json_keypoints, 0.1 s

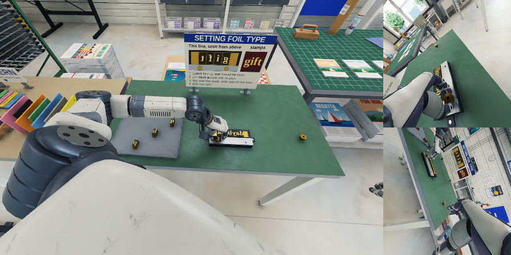R 469 -339 209, 41 -12 -91, 48 87 10, 96, tips 15 -12 123, 21 106 124, 4 106 125, -13 107 122, -28 104 102. L 476 180 52, 0 1 -100, -69 72 1, 19, tips 14 -30 124, 24 -64 125, 6 -64 125, -10 -41 57, -22 -41 51. Base. Head 37 54. Camera 109 45 648, 47 36 -81, 60 -80 0
{"right": {"points": [420.4, -325.1, 317.6, 441.5, -389.8, 203.0, 496.9, -288.6, 214.7], "thumb": [15.0, -12.1, 123.1], "index": [21.1, 105.7, 124.2], "middle": [4.0, 106.3, 125.3], "ring": [-12.5, 106.7, 121.6], "little": [-28.1, 104.4, 102.2]}, "left": {"points": [477.0, 179.1, 172.0, 463.1, 193.8, 52.2, 489.9, 165.8, 51.9], "thumb": [14.2, -30.3, 123.8], "index": [23.5, -63.5, 125.2], "middle": [6.3, -64.5, 125.3], "ring": [-9.7, -41.4, 56.7], "little": [-21.9, -41.5, 51.2]}, "base": [0.0, 0.0, 0.000], "head": [0.646, 0.938]}

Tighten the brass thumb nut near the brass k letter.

{"right": {"points": [420.2, -325.9, 317.4, 441.3, -390.5, 202.8, 496.7, -289.2, 214.6], "thumb": [14.9, -12.0, 123.1], "index": [21.1, 105.6, 124.2]}, "left": {"points": [477.3, 179.7, 171.9, 472.6, 191.7, 52.0, 481.6, 169.4, 51.8], "thumb": [16.4, -49.6, 117.1], "index": [22.0, -54.5, 122.3], "middle": [6.0, -53.8, 121.3], "ring": [-9.8, -41.7, 56.5], "little": [-21.6, -41.5, 51.0]}, "head": [0.648, 0.935]}
